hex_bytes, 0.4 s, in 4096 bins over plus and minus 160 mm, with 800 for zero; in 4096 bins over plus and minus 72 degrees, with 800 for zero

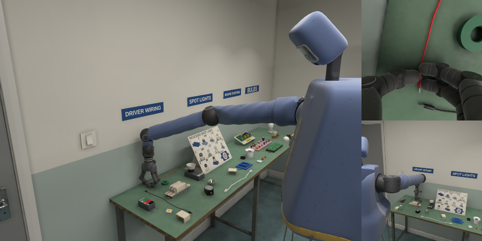R -224 781 1486, -1 100 0, 90 0 -43, 0, tips 0 -14 159, 15 4 159, -15 10 160. Base. Camera 1584, 0 22 98, 100 2 0

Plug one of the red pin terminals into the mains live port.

7FB8186C9800800800FFF80081D7F38007F27F58007F47FA800800800
